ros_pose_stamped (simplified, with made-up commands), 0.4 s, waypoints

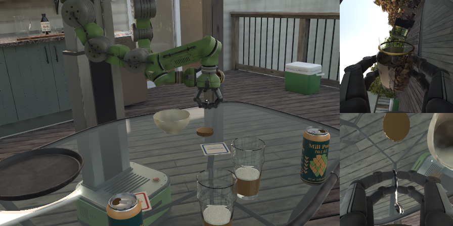R 566 19 65, -3 -4 -100, -87 -49 4, 4, tips 18 -12 129, 18 8 129, -18 9 130, -18 -9 131. L 498 197 150, 81 59 -5, 11 -22 -97, 66, tips 19 41 146, 18 -41 146, -18 -42 146, -18 40 146. Camera 1283 -1107 518, -60 73 -33, 78 62 -5
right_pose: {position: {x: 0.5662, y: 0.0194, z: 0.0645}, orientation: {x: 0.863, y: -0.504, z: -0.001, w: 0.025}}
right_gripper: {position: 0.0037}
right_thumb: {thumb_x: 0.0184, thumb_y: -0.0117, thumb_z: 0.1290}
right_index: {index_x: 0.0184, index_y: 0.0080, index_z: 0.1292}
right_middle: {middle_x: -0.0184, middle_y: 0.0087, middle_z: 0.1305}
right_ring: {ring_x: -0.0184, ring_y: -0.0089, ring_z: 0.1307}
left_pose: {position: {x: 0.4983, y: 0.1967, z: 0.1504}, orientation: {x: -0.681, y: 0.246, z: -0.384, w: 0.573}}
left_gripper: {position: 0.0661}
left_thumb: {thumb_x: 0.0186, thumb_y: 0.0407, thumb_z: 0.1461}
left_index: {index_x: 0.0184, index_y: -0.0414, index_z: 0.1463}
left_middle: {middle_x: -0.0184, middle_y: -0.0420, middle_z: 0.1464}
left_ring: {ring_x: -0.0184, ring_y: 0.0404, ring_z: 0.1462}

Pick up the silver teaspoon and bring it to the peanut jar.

right_pose: {position: {x: 0.5682, y: 0.0182, z: 0.0705}, orientation: {x: 0.862, y: -0.506, z: 0.012, w: 0.028}}
right_gripper: {position: 0.0035}
right_thumb: {thumb_x: 0.0184, thumb_y: -0.0123, thumb_z: 0.1296}
right_index: {index_x: 0.0184, index_y: 0.0073, index_z: 0.1289}
right_middle: {middle_x: -0.0184, middle_y: 0.0066, middle_z: 0.1295}
right_ring: {ring_x: -0.0184, ring_y: -0.0059, ring_z: 0.1286}
left_pose: {position: {x: 0.4980, y: 0.1966, z: 0.1511}, orientation: {x: -0.681, y: 0.246, z: -0.384, w: 0.573}}
left_gripper: {position: 0.0515}
left_thumb: {thumb_x: 0.0185, thumb_y: 0.0018, thumb_z: 0.1341}
left_index: {index_x: 0.0184, index_y: 0.0095, index_z: 0.1274}
left_middle: {middle_x: -0.0184, middle_y: 0.0099, middle_z: 0.1274}
left_ring: {ring_x: -0.0184, ring_y: -0.0094, ring_z: 0.1282}
